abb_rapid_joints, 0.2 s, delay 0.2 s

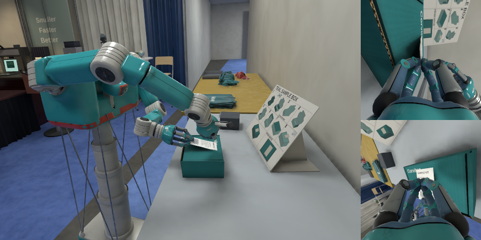R joints 101 27 -128 61 10 39 -47, 587 -35 950, 7 67 -74, -74 -46 -49, 0, tips 0 -6 123, 6 0 125, 0 6 125, -6 0 124. L joints 36 -6 -63 83 -44 -96 -55, 485 -10 906, 91 28 -30, 1 72 69, 0, tips 0 7 123, 7 0 123, 0 -6 124, -7 0 123. Torso joints 477. Base. Camera 793 -849 1319, -36 87 -34, 93 37 -5
T_ROB_R: MoveAbsJ [100.5,27.2,-127.7,60.6,9.9,39.3,-47.5], vmax, fine, tool0;
T_ROB_R: g_MoveTo 0.0;
T_ROB_R: Set_thumb [0.0,-6.5,123.4];
T_ROB_R: Set_index [5.7,0.0,124.5];
T_ROB_R: Set_middle [0.0,6.3,124.9];
T_ROB_R: Set_ring [-5.9,0.0,124.1];
T_ROB_L: MoveAbsJ [36.4,-5.6,-62.8,82.5,-44.2,-95.7,-54.7], vmax, fine, tool0;
T_ROB_L: g_MoveTo 0.0;
T_ROB_L: Set_thumb [0.0,6.7,123.3];
T_ROB_L: Set_index [6.8,0.0,122.8];
T_ROB_L: Set_middle [0.0,-6.2,123.9];
T_ROB_L: Set_ring [-7.5,0.0,123.0];
Set_torso [476.9];
Set_base [0.0,0.0,0.0];

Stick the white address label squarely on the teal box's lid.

T_ROB_R: MoveAbsJ [100.6,27.3,-127.7,60.7,9.9,39.3,-47.5], vmax, fine, tool0;
T_ROB_R: Set_thumb [0.0,5.2,116.8];
T_ROB_R: Set_index [-12.7,0.0,112.8];
T_ROB_R: Set_middle [0.0,-12.9,113.0];
T_ROB_R: Set_ring [12.1,0.0,113.3];
T_ROB_L: MoveAbsJ [37.8,-5.8,-58.7,85.3,-32.3,-98.5,-58.5], vmax, fine, tool0;
T_ROB_L: Set_thumb [0.0,0.7,120.3];
T_ROB_L: Set_index [-3.2,0.0,116.8];
T_ROB_L: Set_middle [1.0,9.9,113.9];
T_ROB_L: Set_ring [0.5,1.0,119.0];
